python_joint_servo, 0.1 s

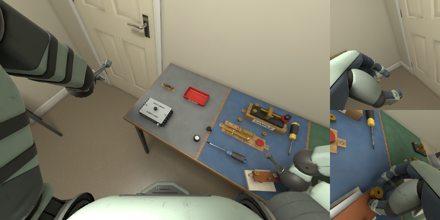R joints 136 61 -24 134 37 55 33, 219 -477 88, 2 2 -100, 24 -97 -2, 28, tips 12 19 104, 20 59 105, 5 60 105, -8 33 55. L joints 151 -7 -1 127 20 27 70, 540 261 330, 53 -19 -83, -56 -81 -18, 18, tips 13 -18 105, 13 -61 106, 6 -37 62, -9 -34 55. Torso joints 830. Base. Head 0 58. Camera 122 -3 747, 53 0 -85, 0 -100 0
right.servo_j([2.368, 1.065, -0.417, 2.332, 0.637, 0.954, 0.569])
right.gripper.move(0.028)
right.move_thumb(0.012, 0.019, 0.104)
right.move_index(0.020, 0.059, 0.105)
right.move_middle(0.005, 0.060, 0.105)
right.move_ring(-0.008, 0.033, 0.055)
left.servo_j([2.633, -0.114, -0.012, 2.221, 0.354, 0.464, 1.216])
left.gripper.move(0.018)
left.move_thumb(0.013, -0.018, 0.105)
left.move_index(0.013, -0.061, 0.106)
left.move_middle(0.006, -0.037, 0.062)
left.move_ring(-0.009, -0.034, 0.055)
torso.move(0.830)
base.move(0.000, 0.000, 0.000)
head.move(0.001, 1.013)

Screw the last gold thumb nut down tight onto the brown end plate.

right.servo_j([2.465, 1.048, -0.707, 2.337, 0.085, 0.992, 0.012])
left.servo_j([2.633, -0.114, -0.012, 2.220, 0.354, 0.463, 1.216])
left.move_index(0.012, -0.061, 0.105)
head.move(-0.002, 1.011)
